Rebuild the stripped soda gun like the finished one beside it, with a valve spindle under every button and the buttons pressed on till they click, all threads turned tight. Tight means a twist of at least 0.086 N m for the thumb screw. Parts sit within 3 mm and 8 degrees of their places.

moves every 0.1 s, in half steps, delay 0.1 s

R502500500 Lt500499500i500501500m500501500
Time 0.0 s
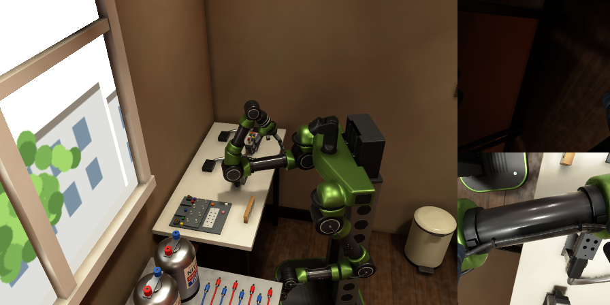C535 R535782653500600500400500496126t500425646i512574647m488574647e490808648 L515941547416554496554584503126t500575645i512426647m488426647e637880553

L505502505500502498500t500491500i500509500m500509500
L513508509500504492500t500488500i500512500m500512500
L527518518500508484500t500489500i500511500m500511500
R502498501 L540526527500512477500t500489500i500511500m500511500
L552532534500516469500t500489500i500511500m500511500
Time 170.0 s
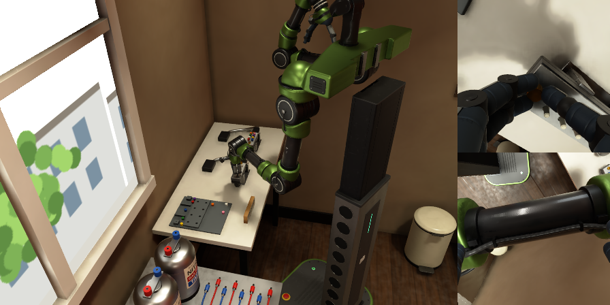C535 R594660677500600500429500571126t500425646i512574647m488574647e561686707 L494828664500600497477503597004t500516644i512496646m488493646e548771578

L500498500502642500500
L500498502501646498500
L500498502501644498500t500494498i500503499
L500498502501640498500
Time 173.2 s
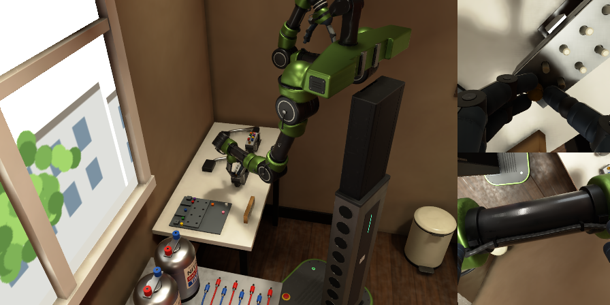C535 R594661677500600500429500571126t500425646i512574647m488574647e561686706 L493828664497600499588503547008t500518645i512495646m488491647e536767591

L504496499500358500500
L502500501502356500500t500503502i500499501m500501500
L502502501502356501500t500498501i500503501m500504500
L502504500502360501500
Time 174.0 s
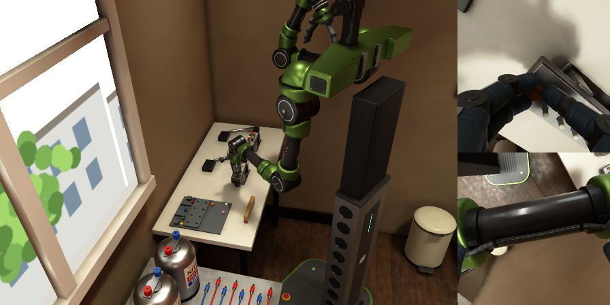C535 R595660677500600500429500571126t500425646i512574647m488574647e561686707 L493828664501600497464503593006t500516645i512495647m488491648e549771578

L504500499500522500500t500493497i500506497m500510495
L502498500500566500500t500493497m500510496
L501498498500606500500
L502498500500630500500t500496499i500502500m500506498
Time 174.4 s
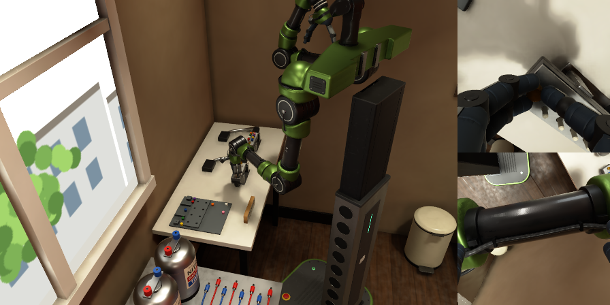C535 R594660677500600500429500571126t500425646i512574647m488574647e561686707 L493828664501600497471503596003t500515644i512497646m488493646e549771578

L502498500502640500500
L500498500501644498500t500494498
L500498500501646498500t500493498i500503499m500507498
L500498500501644498500t500494498i500502499m500506498
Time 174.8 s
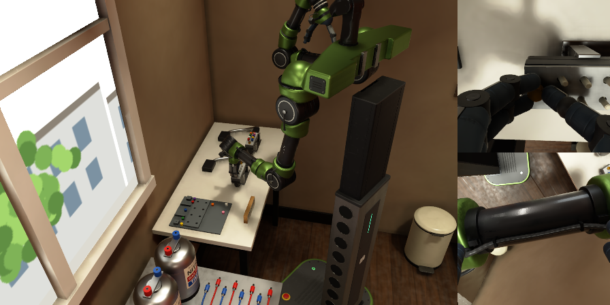C535 R594660677500600500429500571126t500425646i512574647m488574647e561686707 L493828664498600496545504589004t500516645i512497646m488493646e543769584

L502498500501622498500t500493498m500507497
L502498500501580498500t500492497i500503499
Lt500493498i500502499
Lt500495498i500501499m500506497
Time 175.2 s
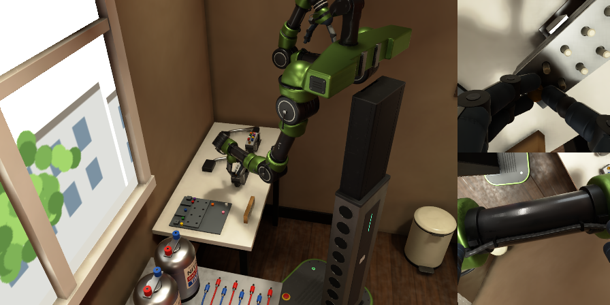C535 R595661677500600500429500571126t500425646i512574647m488574647e561686707 L493828664497600499592503539003t500516645i512497646m488493647e535766592

hold
hold
L501496498t500496499i500501500m500505498
L503496497500492500500t500498499m500502499
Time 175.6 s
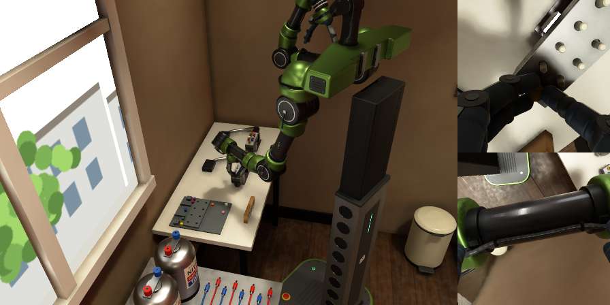C535 R595660677500600500429500571126t500425646i512574647m488574647e561686706 L493828664498600499594503533004t500516645i512497646m488493647e535766593

L503494497500454500500t500501500i500499500m500499500
L503494497500410500500t500502500i500498500m500498500
L501494498500376500500t500503500i500496500m500497500
L503494497500360500500t500503500
